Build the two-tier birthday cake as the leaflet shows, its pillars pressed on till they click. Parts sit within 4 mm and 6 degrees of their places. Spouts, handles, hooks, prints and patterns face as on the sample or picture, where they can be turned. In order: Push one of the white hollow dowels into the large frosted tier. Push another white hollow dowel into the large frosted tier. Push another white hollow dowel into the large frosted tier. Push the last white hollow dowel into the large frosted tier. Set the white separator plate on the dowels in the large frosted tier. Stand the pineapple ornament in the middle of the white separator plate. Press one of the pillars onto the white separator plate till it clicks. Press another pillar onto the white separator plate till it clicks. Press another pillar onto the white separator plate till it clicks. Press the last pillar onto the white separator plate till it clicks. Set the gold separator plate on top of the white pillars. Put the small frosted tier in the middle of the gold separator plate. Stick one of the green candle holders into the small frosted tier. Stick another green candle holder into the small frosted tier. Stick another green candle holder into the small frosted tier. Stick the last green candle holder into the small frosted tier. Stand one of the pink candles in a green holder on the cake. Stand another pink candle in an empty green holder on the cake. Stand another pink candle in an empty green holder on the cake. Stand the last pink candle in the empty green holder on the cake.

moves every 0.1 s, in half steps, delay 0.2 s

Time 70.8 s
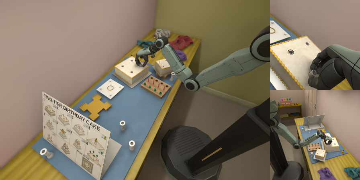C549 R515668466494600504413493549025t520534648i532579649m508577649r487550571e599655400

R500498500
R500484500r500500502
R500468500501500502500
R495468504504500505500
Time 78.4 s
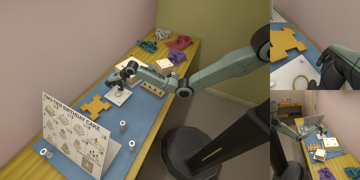C549 R464683410495600502405494531030t521522630i522590632m508552589r487548579e578649381

hold
R500500500
hold
R502500499
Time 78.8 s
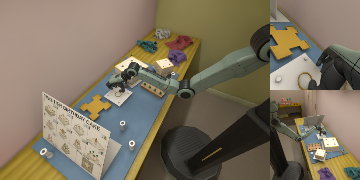C549 R466684408495600502405495531030t521522630i522590632m508552589r487548579e579650380

R508498493
R514496486500498500500
R516498486
R514500486
R511504490
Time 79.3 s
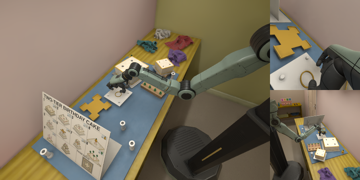C549 R468684406495600502405495530030t521522630i522590632m508552589r487548579e581651379

R508504493
hold
hold
hold
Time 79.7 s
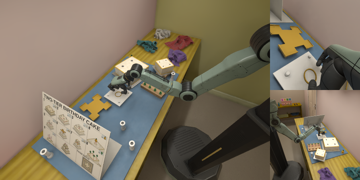C549 R470685404495600502405495530030t521522630i522590632m508552589r487548579e583653378

R500510500
R500520500
R500526500
R500526500
R502522499
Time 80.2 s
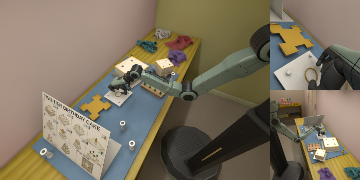C549 R470687404496600502405495530030t521522630i522590632m508552589r487548579e584653378

R500512500
R500506500
hold
hold
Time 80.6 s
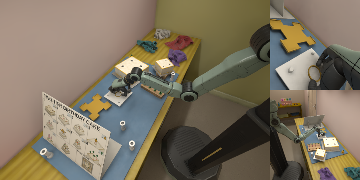C549 R470691404496600502405495530030t521522629i522590632m508552589r487548579e584653377

Rt501503500i501497499
Rt501504500i501496499
Ri500500499
Ri499502500
Rt500502499i500496499
Rt501508498i502489497m500500497r500500497
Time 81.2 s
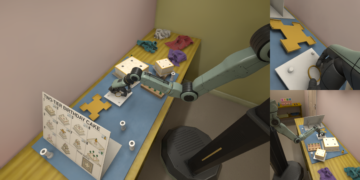C549 R470691404496600502405495530026t522525629i522588631m508552589r487548579e584653377

Rt501511497i502486496m500500496r500500496
Rm500500496
Rt501513496i502486495m500500496r500500497
Rt501514496m500500496r500500497
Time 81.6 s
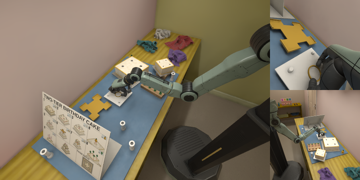C549 R470691404496600502405495530026t522526629i522588631m508553587r487548577e584653377

R500500500i503485494m500500496r500500497
Rt501515495i503484494m500500496r500501497
R500498500
R500496500t501516495i502483494m500501497r500501497
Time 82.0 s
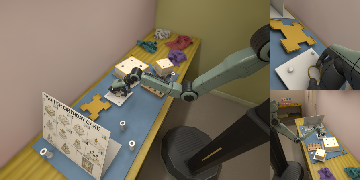C549 R470691404496600502405495530025t522526629i522588631m508553582r487548573e584653377

R500488500
R500476500
R500466500t501517494i503483493m500500498r500501498
R500462500
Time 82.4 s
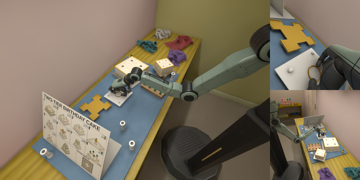C549 R470690404496600502405495530026t522526629i522588631m508554578r487550570e584653377

R502456506
R505444515500502500500
R512438527500504500500
R518440543500506500500
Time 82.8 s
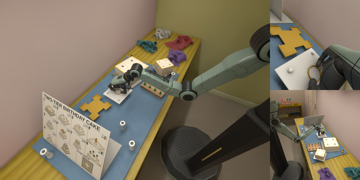C549 R470682404495600502405495530026t522526629i522588631m508554576r487551568e583652378

R522448554
R525456561499504498500
R526462565499504498500
R527468567500504500500
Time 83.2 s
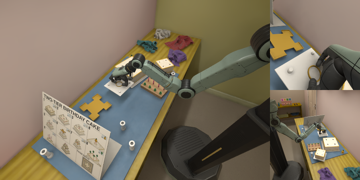C549 R473671411495600502406495533026t522526629i522588631m508554576r487551568e581651382

R529476568500504500500
R531480572500504500500
R529484573500504500500
R529488573502506499500
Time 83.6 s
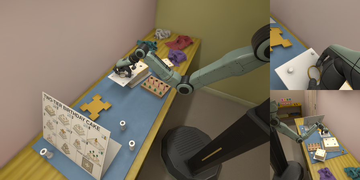C549 R480663428495600502407495536026t522526629i522588631m508554576r487551568e581649389

R529494573
R531498572500504500500
R531502572500506500500
R529508573500506500500
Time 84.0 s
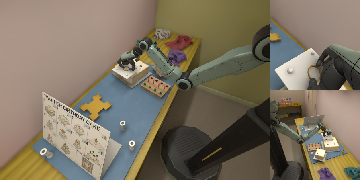C549 R485660442496600502408495539026t522526629i522588631m508554576r487551568e582647396

R527512567502504499500
R522518554502504499500
R516518539500504500500
R511512524500504500500
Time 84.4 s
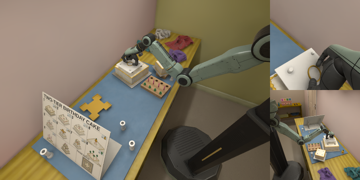C549 R492662458496600502410495542026t522526629i522588631m508554576r487551568e585646403

R506506511
hold
hold
hold
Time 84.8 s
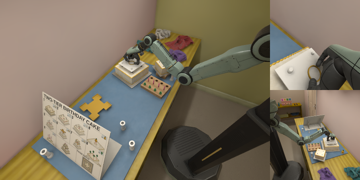C549 R495665466496600502411495545026t522526629i522588631m508554576r487551568e586646405

R500508500498502501500
R500518500
R500520500498502501500
R500516500
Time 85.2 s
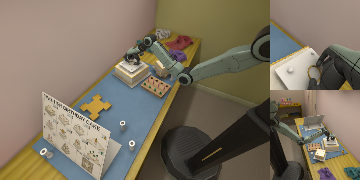C549 R495666466496600502411495545026t522526629i522588631m508554576r487551568e586646405

R500514500
R500516500
R500514500
R500510500
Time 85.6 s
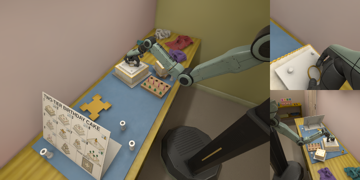C549 R495671466496600501411496546026t522526629i522588631m508554576r487551568e587647404

R500504500
hold
hold
R500504500t501509497i501491497
Rt500501500i500499500
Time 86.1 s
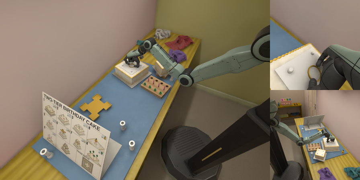C549 R495672466496600501411496546026t522526629i522588631m508554576r487551568e588647404

Rt500499500i500501500
hold
Rt500498500i500502500
Ri500502500
Rt499496502i499503501
hold
Rt500496502i500501500
R502502499t500497502
